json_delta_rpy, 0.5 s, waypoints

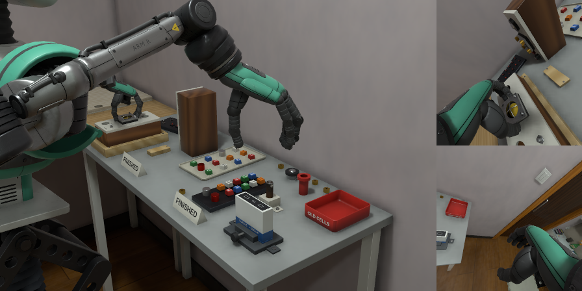R 261 -479 343, 1 -1 -100, 77 -63 1, 60, tips 15 9 124, 21 84 125, 4 84 125, -12 85 122, -27 87 109. L 549 397 103, 1 15 -99, -99 16 1, 58, tips 14 -9 124, 24 -82 125, 6 -82 126, -10 -43 56, -22 -42 50. Base. Camera -293 -982 645, 62 68 -39, 73 -68 -3

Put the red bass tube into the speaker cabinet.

{"right": {"grip": 0.63, "thumb": {"thumb_x": 0.1, "thumb_y": -0.6, "thumb_z": 0.2}, "index": {"index_x": 0.0, "index_y": 0.4, "index_z": 0.1}, "middle": {"middle_x": 0.0, "middle_y": 0.2, "middle_z": 0.0}, "ring": {"ring_x": 0.0, "ring_y": -0.2, "ring_z": 0.0}, "little": {"little_x": 0.0, "little_y": 0.1, "little_z": 0.0}}, "left": {"position": {"x": 0.1, "y": 0.0, "z": -0.3}, "grip": 0.71, "thumb": {"thumb_x": 1.2, "thumb_y": 3.3, "thumb_z": 0.0}, "index": {"index_x": 0.0, "index_y": -7.0, "index_z": 0.0}, "middle": {"middle_x": 0.0, "middle_y": -6.4, "middle_z": 0.0}, "ring": {"ring_x": 0.1, "ring_y": 3.7, "ring_z": 6.1}, "little": {"little_x": 0.3, "little_y": 3.2, "little_z": 7.6}}}
